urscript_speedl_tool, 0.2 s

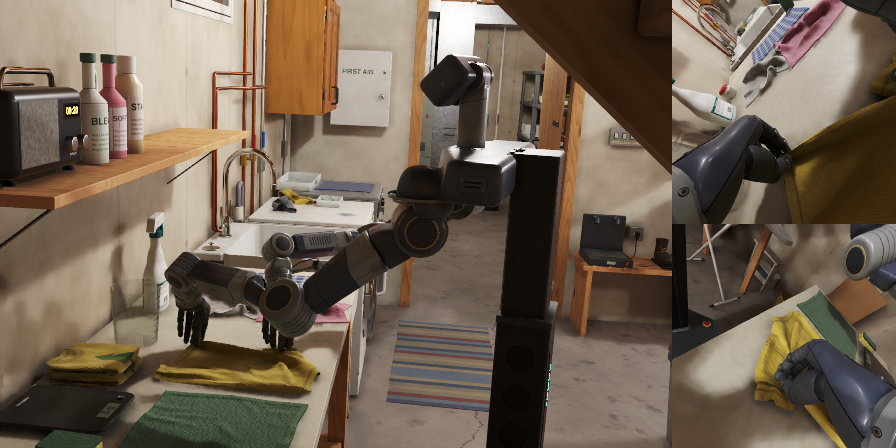R -96 643 1671, 0 100 0, 15 0 -99, 0, tips 15 54 118, 23 54 125, 4 53 124, -13 51 121, -27 53 109. L -309 649 1677, -8 100 1, -7 1 -100, 0, tips 16 -46 122, 19 -60 126, 4 -53 123, -12 -52 122, -28 -54 109. Base. Camera 673, 1 20 98, 100 -4 0

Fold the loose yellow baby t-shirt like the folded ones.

speedl(in_tool([0.002, -0.001, -0.067, 0.00, 0.00, 0.07]), a=5) # right
rq_move(254) # right
set_thumb([-0.021, -0.136, 0.079]) # right
set_index([0.007, 0.074, 0.044]) # right
set_middle([-0.002, 0.023, 0.018]) # right
set_ring([0.000, -0.015, 0.000]) # right
set_little([-0.001, -0.015, 0.000]) # right
speedl(in_tool([-0.001, 0.021, -0.050, 0.00, 0.00, 0.00]), a=5) # left
rq_move(255) # left
set_thumb([0.000, 0.000, 0.000]) # left
set_index([0.000, 0.000, 0.000]) # left
set_middle([0.000, 0.000, 0.000]) # left
set_ring([0.000, 0.000, 0.000]) # left
set_little([0.000, 0.000, 0.000]) # left
set_base([0.000, 0.000, 0.00])
